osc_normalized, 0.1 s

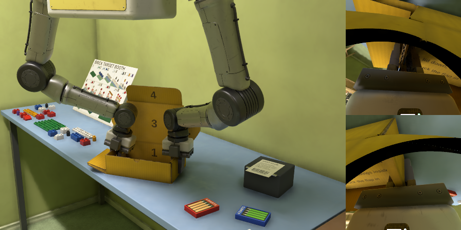R 248 -47 25, 0 -2 -100, 28 -96 2, 9. L 184 176 25, -7 25 -97, 27 -93 -26, 18. Base. Camera -772 -730 556, 79 55 -27, 57 -82 1

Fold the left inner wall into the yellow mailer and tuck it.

[0.000, 0.000, 0.000, 0.000, 0.000, 0.000, 0.86, 0.000, -0.001, -0.016, 0.000, 0.000, 0.000, 0.60, 0.000, 0.000, 0.000]
